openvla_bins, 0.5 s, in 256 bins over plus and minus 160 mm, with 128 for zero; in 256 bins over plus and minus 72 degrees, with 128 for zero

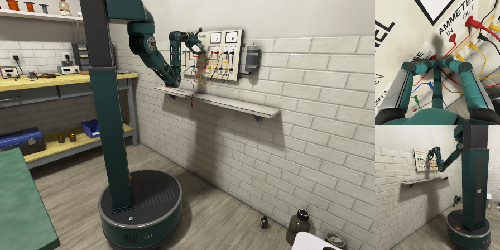R 104 -520 1353, 69 40 60, -25 92 -31, 4, tips 0 -9 150, 9 5 150, -10 6 150. Base. Camera 1133, 1 -93 -37

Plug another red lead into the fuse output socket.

122 126 122 128 128 128 32 128 121 130 136 133 131 121 132 131 128 128 128
